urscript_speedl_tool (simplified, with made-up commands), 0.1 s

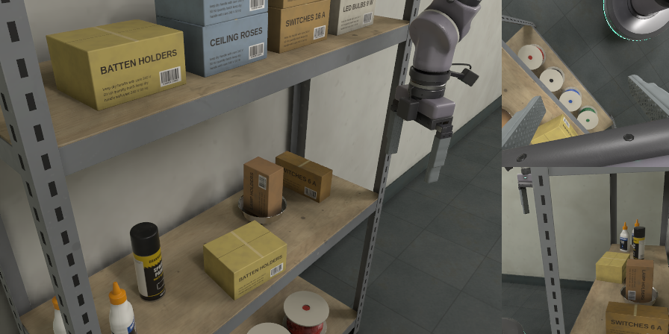R 324 440 787, 0 100 0, 37 0 -93, 110. Camera 785, 0 50 87, 100 -1 0

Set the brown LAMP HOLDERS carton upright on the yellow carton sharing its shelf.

speedl(in_tool([0.000, -0.001, 0.100, 0.00, 0.00, 0.00]), a=5)
rq_move(0)
